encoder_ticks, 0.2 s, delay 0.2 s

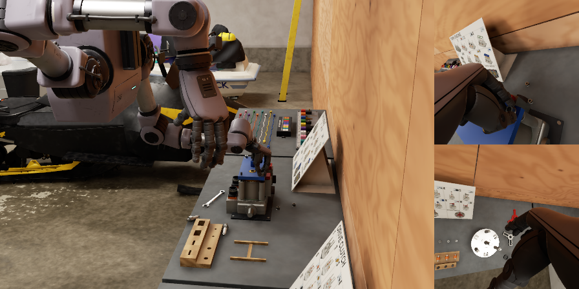R joints 1 118 97 -71 82 -137, 377 -456 1452, -40 23 -89, 71 -54 -46, 96, tips 15 -12 123, 26 105 124, 5 106 125, -16 106 122, -40 102 103. L joints -4 24 90 -7 -64 58, 433 497 992, -1 0 -100, -65 -76 0, 5, tips 15 -34 124, 21 -56 126, 5 -52 124, -12 -42 56, -28 -40 51. Torso joints 698. Base. Camera 559 -1317 1753, -16 93 -33, 99 16 -2
2056,3393,3153,1246,2981,485,96,15,-12,123,26,105,124,5,106,125,-16,106,122,-40,102,103,1999,2318,3076,1965,1319,2709,5,15,-34,124,21,-56,126,5,-52,124,-12,-42,56,-28,-40,51,698,0,0,2048

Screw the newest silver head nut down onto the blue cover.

2057,3392,3154,1244,2982,486,96,15,-12,123,26,105,124,5,106,125,-16,106,122,-40,102,103,1929,2492,3106,2471,1537,2080,0,16,-47,120,20,-45,122,5,-48,122,-12,-42,56,-27,-40,51,698,0,0,2048
